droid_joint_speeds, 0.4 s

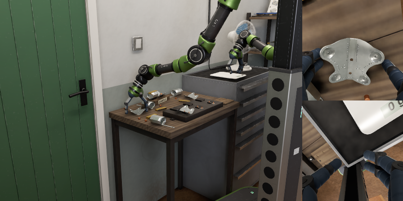R joints 8 -9 120 41 -101 110, 408 -196 188, 0 0 -100, -28 -96 0, 39, tips 0 -29 145, 12 28 146, -12 28 146. L joints 26 21 55 -38 -54 -114, 538 510 18, -1 0 -100, 24 97 0, 105, tips 0 62 145, 12 -60 146, -12 -61 146. Torso joints 807. Base. Camera -891 1354 558, 80 -53 -28, -56 -83 -2

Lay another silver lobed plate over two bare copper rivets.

[0.00, 0.00, 0.00, 0.00, 0.00, 0.00, 0.69, 0.000, 0.000, 0.000, 0.000, 0.000, 0.000, 0.000, 0.000, 0.000, 0.00, -0.01, 0.01, 0.00, -0.01, 0.00, 0.18, 0.000, -0.008, 0.000, 0.000, 0.007, 0.000, 0.000, 0.007, 0.001, 0.000, 0.000, 0.000, 0.000]
